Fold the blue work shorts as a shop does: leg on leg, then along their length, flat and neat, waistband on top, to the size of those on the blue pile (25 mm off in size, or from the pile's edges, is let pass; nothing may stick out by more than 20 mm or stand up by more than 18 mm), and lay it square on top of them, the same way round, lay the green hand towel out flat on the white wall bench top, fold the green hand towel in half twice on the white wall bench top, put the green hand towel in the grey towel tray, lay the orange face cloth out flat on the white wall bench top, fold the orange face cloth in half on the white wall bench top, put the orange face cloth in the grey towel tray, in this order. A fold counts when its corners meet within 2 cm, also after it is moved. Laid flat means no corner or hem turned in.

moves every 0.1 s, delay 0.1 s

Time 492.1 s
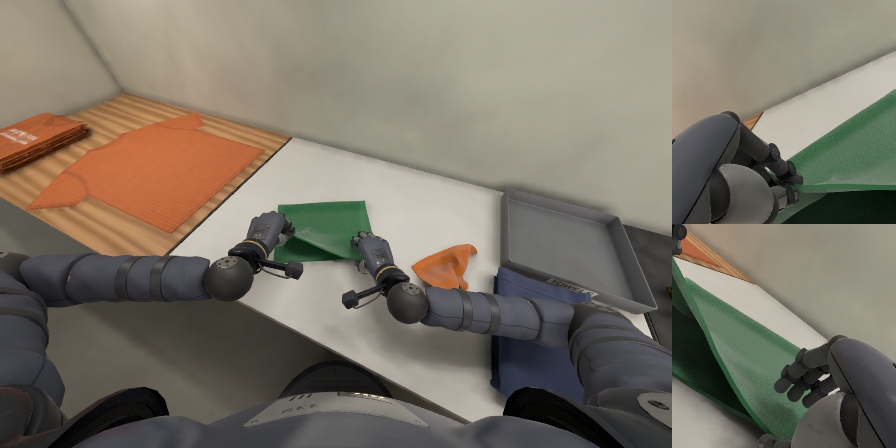C551 R514633329476587543487453587040t515520624i521574625m504574625r488575622l472577609e609602273 L469616334517588545495546411000t515456624i523447627m504457623r487453622l472451609e379575282 E500552

hold
hold
R498500501500499501500e501497503 L501495502500500499500
R496500501500498502500 L502490505
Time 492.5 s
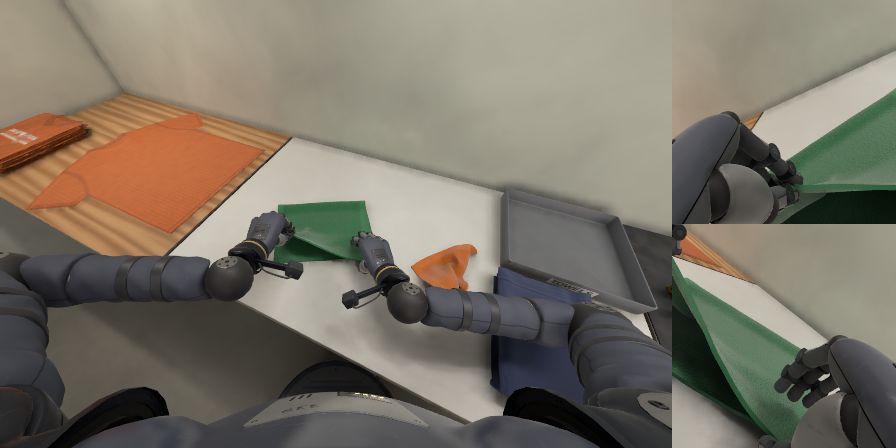C551 R514633329476587543486453587040t515520624i521574625m504574625r488575622l472577609e609601273 L469615334518588545496546411000t515456624i523447627m504457623r487453622l472451609e379575282 E500552

R496500500500498502500 L502488506499500499500
R496501500500498501500 L502489505499501499500
R496501500499498501500 L502489505
R495500500499498501500 L502489505500500499500
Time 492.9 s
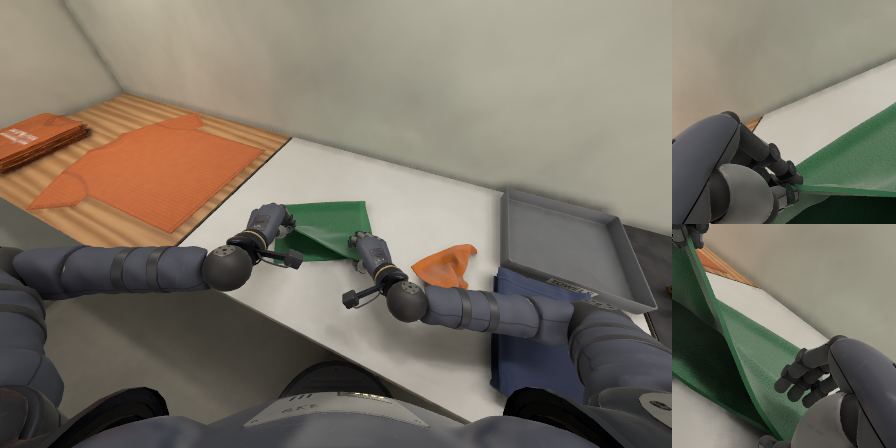C551 R512633329473587542485453587040t515520624i521574625m504574625r488575622l472577609e609601274 L470610337519588544495546411000t515456624i523447627m504457623r487453622l472451609e379572283 E500552

R495500500500498502500 L502489506499500498500
R496500500500498502500 L502489506
R498500500 L501493503
hold
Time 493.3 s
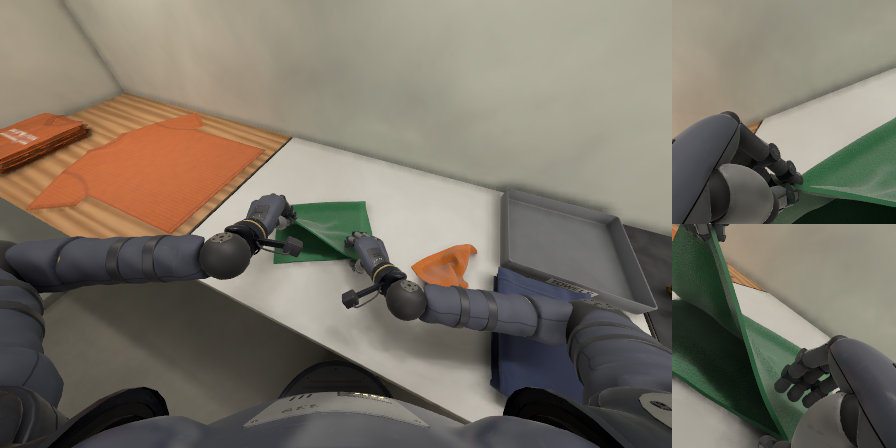C551 R510633329470586541484453587040t515520624i521574625m504574625r488575622l472577609e609601274 L471606339521588543496545411000t515456624i523447627m504457623r487453622l472451609e380571284 E500552

L500499500
hold
hold
R500500500
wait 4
R495500500500499500500
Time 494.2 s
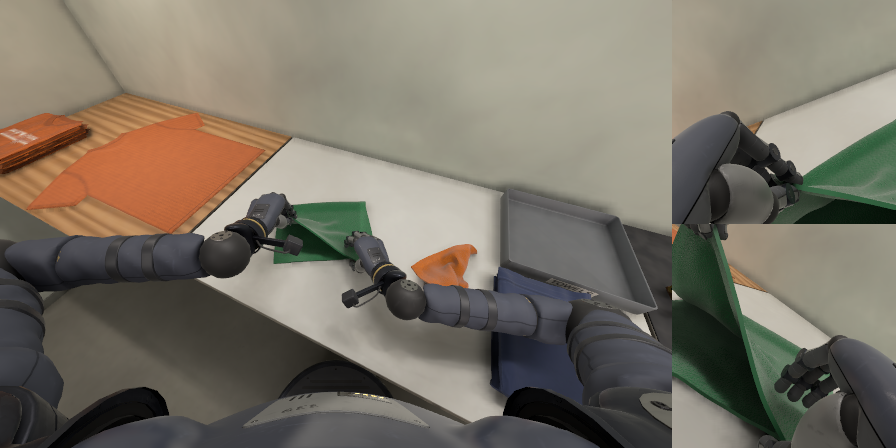C551 R510633329470586541484453587040t515520624i521574625m504574625r488575622l472577609e609601274 L471606339521588543496545411000t515456624i523447627m504457623r487453622l472451609e380571284 E500552

R489499501501498500500
R487499501501498501500
R487499501501498501500t500501500
R488499502502498501500t500500501
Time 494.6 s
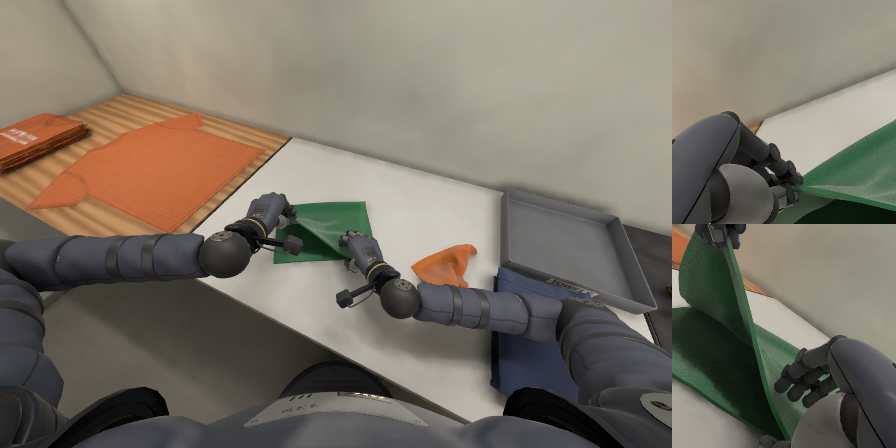C551 R505633329468585541481452586040t515520624i521574625m504574625r488575622l472577609e605603276 L471606339521588543496545411000t515456624i523447627m504457623r487453622l472451609e380571284 E500552

R490500505503498501500t500501500r500497500l500497500
R494500508t500505500i500498500m500498500r500494500l500494500e496499507
R498499511502499500500t500501500i500501500m499500500r500498500l500498500
R500499513t500505499i500498500m500499500r500496500l500497500
